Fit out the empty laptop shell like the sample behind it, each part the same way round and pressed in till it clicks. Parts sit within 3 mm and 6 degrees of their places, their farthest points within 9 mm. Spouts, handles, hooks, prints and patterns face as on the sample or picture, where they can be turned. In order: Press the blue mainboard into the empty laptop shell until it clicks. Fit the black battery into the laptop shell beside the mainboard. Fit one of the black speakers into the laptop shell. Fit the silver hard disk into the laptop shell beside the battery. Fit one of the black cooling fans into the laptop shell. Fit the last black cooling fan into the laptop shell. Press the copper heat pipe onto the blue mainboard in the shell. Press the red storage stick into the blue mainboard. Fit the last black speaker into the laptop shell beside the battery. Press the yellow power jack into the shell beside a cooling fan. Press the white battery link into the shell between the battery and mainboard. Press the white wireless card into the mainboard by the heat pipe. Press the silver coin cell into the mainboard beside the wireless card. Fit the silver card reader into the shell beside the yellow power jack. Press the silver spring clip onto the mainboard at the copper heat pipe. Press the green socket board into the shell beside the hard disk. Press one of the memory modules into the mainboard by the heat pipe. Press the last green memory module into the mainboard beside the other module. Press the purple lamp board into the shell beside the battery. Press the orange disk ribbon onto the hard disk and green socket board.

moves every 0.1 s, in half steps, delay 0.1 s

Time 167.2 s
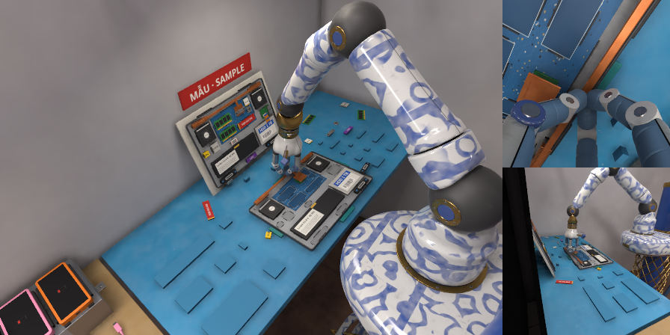C542 R506684442492600500425494565000t500493647i506504647m494504647e538559397

R500510500504502496500
R503508500
R501506499
hold
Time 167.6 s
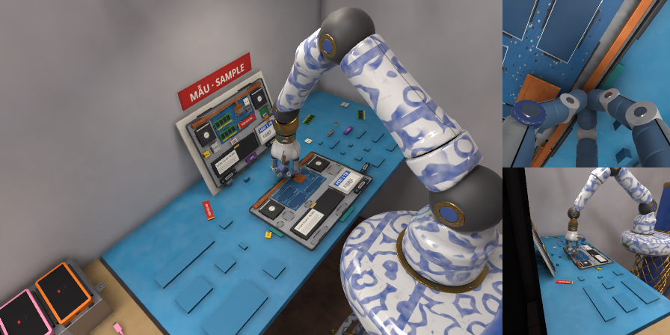C542 R505687442496600504426494567000t500493647i506504647m494504647e535560395

R500500500
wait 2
R500502500
R500506500
R500512500
R499520501
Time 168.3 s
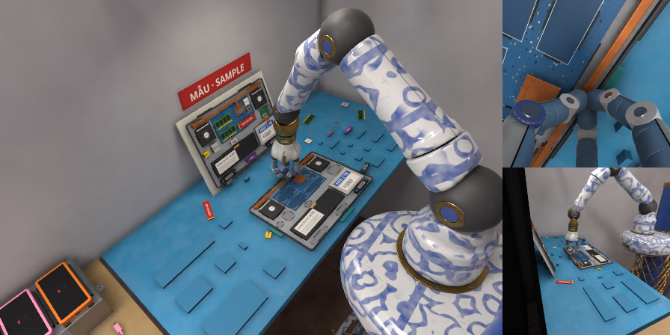C542 R505687442496600505426494567000t500493647i506505647m494505647e534561396

R497526500
R497530500
R499530501500500500500
R497526503
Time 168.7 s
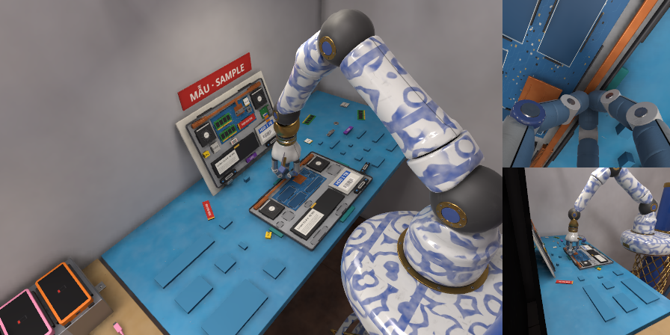C542 R506688442496600505426494567000t500495646i506506647m494506648e534561396

R497518503
R497508503t500506498
R497498503t500502499i495494496m505494496
R497490503t500494500i503499498m497499498
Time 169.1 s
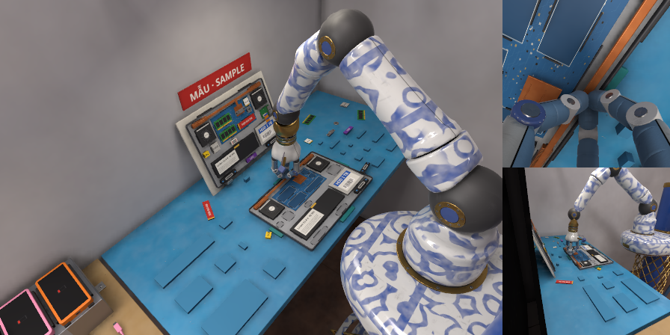C542 R505687442496600505426494567000t500494646i506505648m494505648e534561396

R499490501t500490500i508503499m492504499
Rt500491500i508505500m492505500
hold
hold
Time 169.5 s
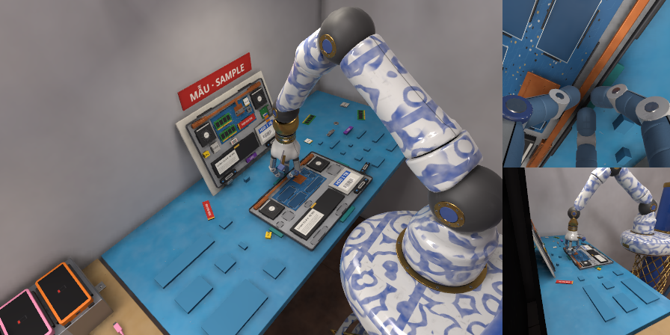C542 R505686442496600505426494567014t500484647i513507646m487508646e534560395

R501494499t500499500
R499488499t500498500i502501500m498501500
R490486495500494500500t500492500i507504500m493504500
R481488488500486500500t500489500i510505500m490505500
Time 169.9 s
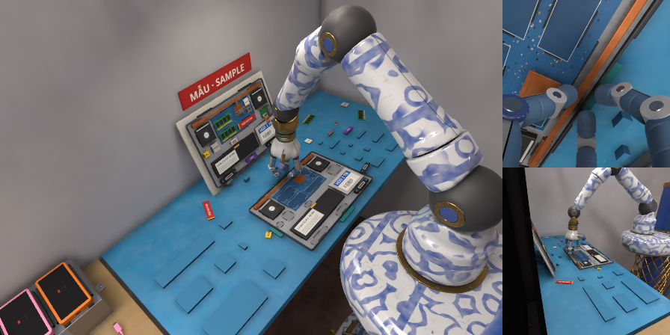C542 R505684442496600505425494566020t500482647i515509647m485509647e535559395

R467490482499476499500e485498487
R454492474499466499500
R436494466499462499500
R427494461499464499500
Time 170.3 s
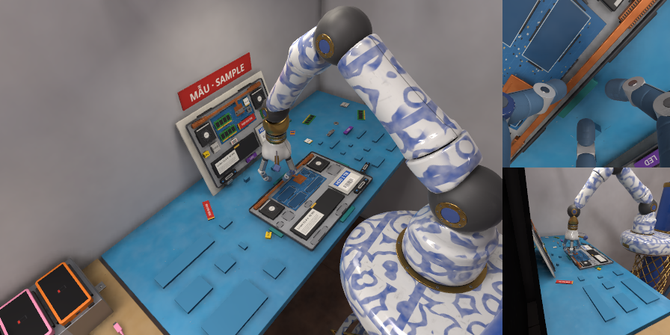C542 R497682437496600503413494550040t500472647i524514647m476514647e532559392

R418494458499464499500
R417496459499464499500
R415498461499464499500
R414500465500464497500
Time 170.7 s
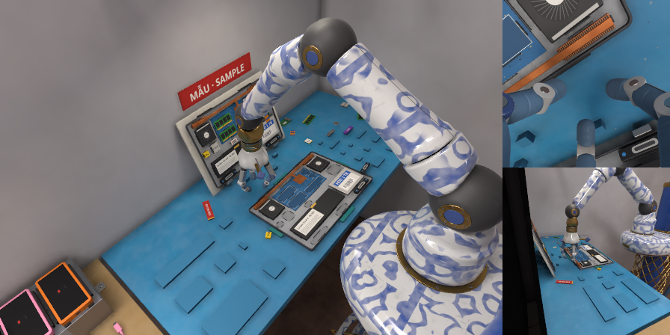C542 R479681428496600501403496524041t500472647i525514647m475514647e526561388

R412502466500462497500
R409504469499464499500
R408504470499464499500
R408506470499464499500
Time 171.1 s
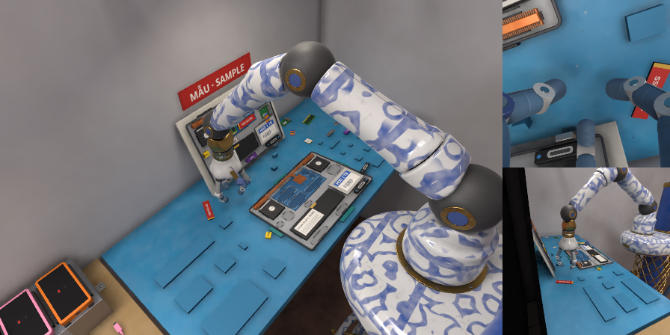C542 R459682421499600499400499496041t500472647i525514647m475514647e517569386

R422506474500464500500
R437506482501466499500
R457506488501474499500
R473506492500482500500
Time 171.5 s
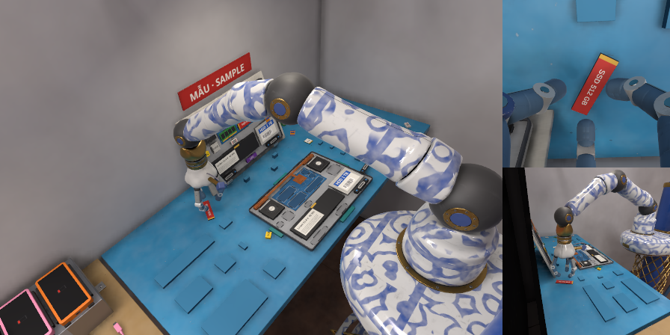C542 R444683416501600499404501471041t500472647i525514647m475514647e508582384

R489504497
R497500500501498501500
R500500500
hold
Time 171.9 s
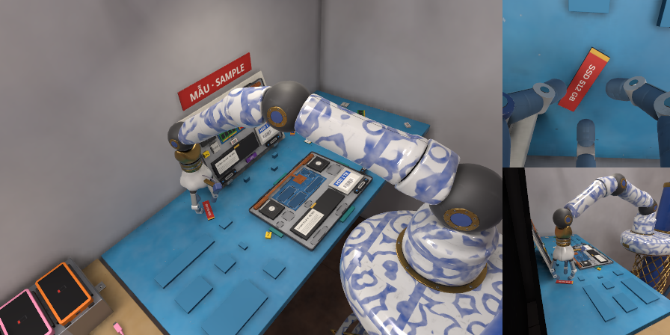C542 R441684415501600499406500465041t500472647i525514647m475514647e507586383

R501502501
R500508500
R500518500
R500524500
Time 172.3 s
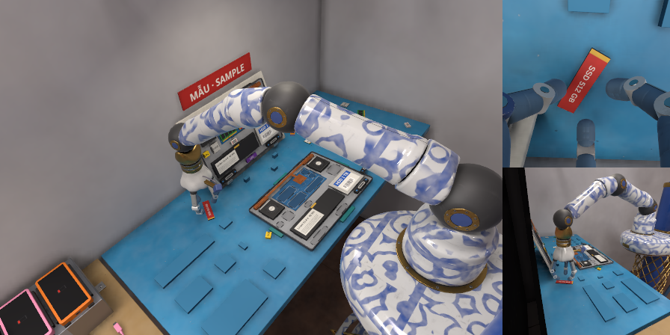C542 R441685415500600500406500465041t500472647i525514647m475514647e507586383

R500524500
R500520500
R500516500
R500510500
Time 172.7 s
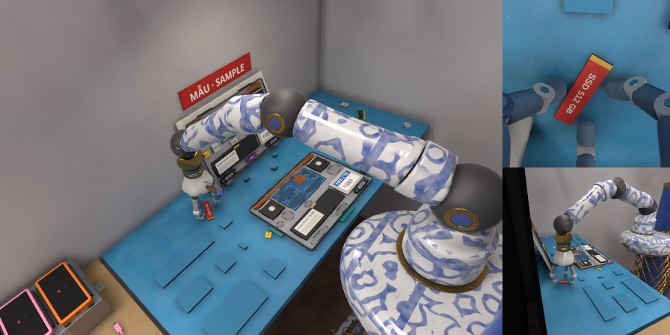C542 R441690415501600500406500465041t500472647i525514647m475514647e506589384

R500506500
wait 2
Rt500503500i497499500m503499500
Rt500509500i492496500m508496500
Rt500512500i489494500m511494500
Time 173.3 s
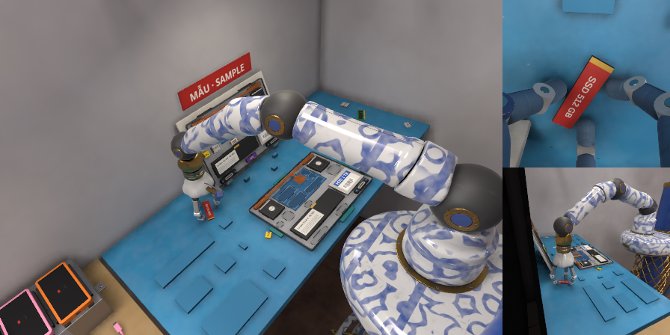C542 R441691415500600500406500465040t500472647i525514647m476514647e505590384

Rt500512500i489494500m510494500
Rt500503499i495497498m505497498
Rt500504497i494496496m506496496
Rt500505498i493495496m508495496
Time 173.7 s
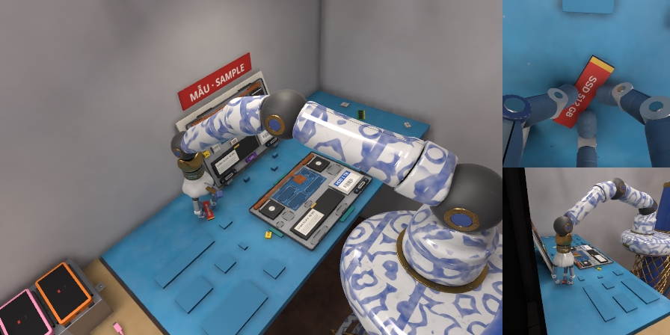C542 R441691415500600500406500465018t500484647i515509647m485509647e505590384

Rm506496498
Ri496496499
hold
hold
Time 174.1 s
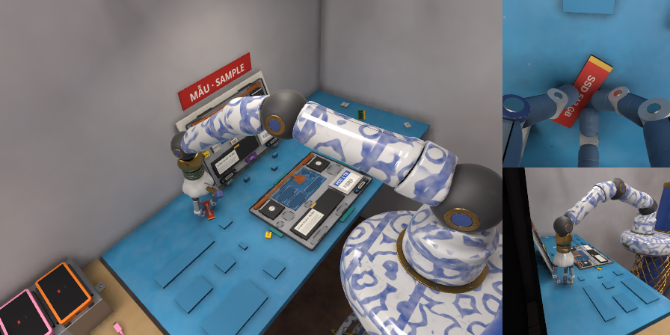C542 R441691415500600500406500465012t500483647i510509645m491509645e505590384

R500496500
R501490501
R511480503500506500500
R524474505500512500500
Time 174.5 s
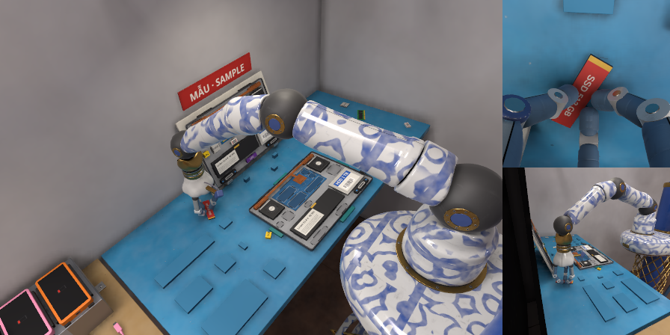C542 R441690415500600500406500465012t500483647i510508645m491508645e506589384

R543470509500522500500
R562468514500530500500
R580470516499532501500
R594476520499532499500
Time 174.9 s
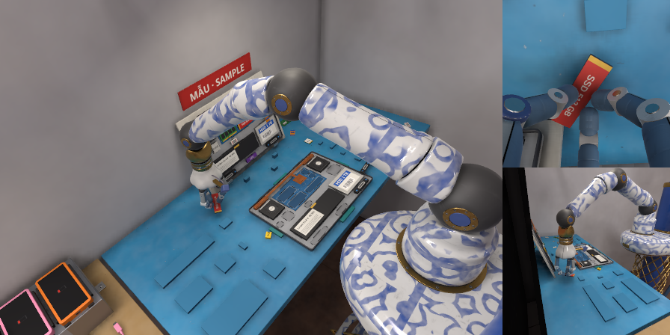C542 R450684417500600500402500480012t500483647i510508645m491508645e511578384

R599486523499532499500
R599492523499532499500
R602494523499532499500
R601498522499532499500
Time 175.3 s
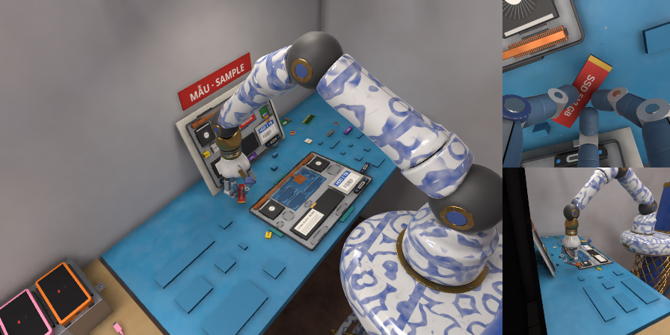C542 R471681422500600500400500504012t500483647i510508645m491508645e521564386

R599500523499532499500
R599502523499532499500
R599502523501532499500
R599504523501532499500
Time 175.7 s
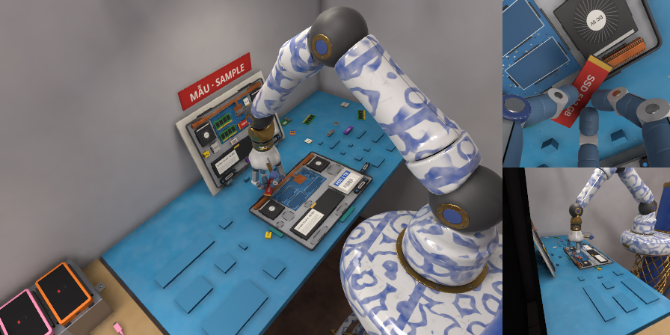C542 R493681427500600499404500529012t500483647i510508645m491508645e531557388

R601508522499532499500
R597512520499532499500
R584516518499532499500
R566516516500532500500
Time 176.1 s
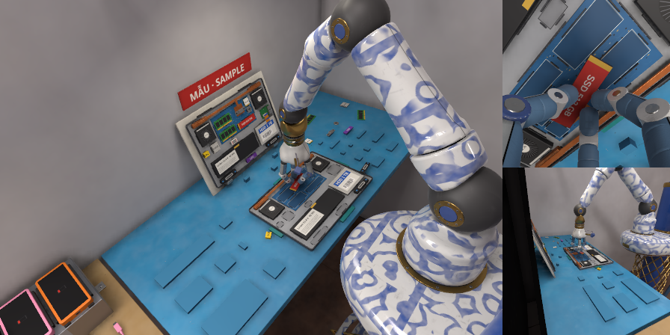C542 R515682432500600499414500551012t500483647i510508645m491508645e540553392

R546514509499524499500
R528510507500514497500
R514504503501506499500
R503500500500502500500
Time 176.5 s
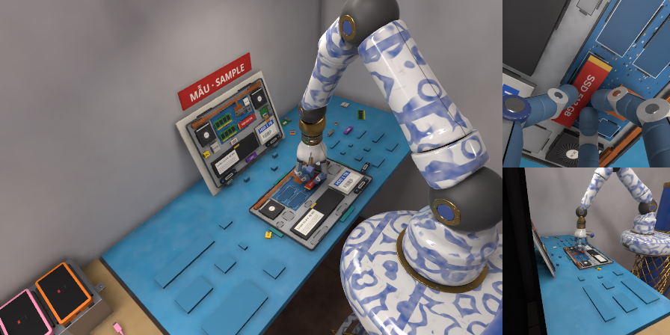C542 R526685434500600499425501566012t500483647i510508645m491508645e543554395

hold
hold
hold
hold
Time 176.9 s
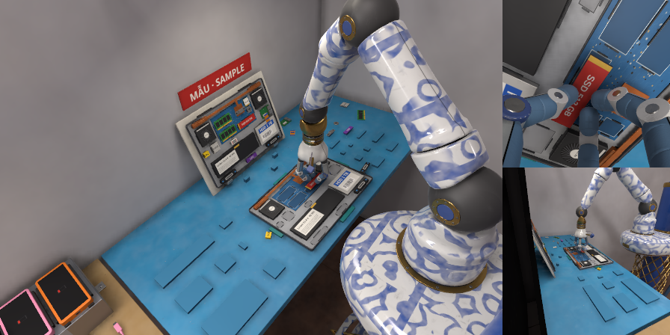C542 R526685434500600499425501567012t500483647i510508645m491508645e543554395

R500506500
R499512501
R499510501
R500506500501500501500
R500508500
